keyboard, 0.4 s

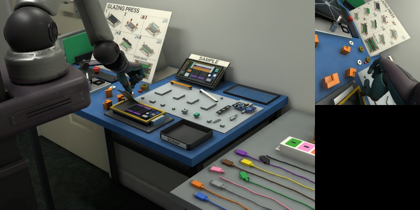R -131 576 1369, 23 97 8, 19 -12 97, 8, tips 17 31 105, 18 64 108, 7 44 73, -10 40 65, -21 39 59. Base. Camera 617, -3 42 91, 100 8 0

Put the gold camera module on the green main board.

> d5 w22 q14 l7 thumb 1 -1 1
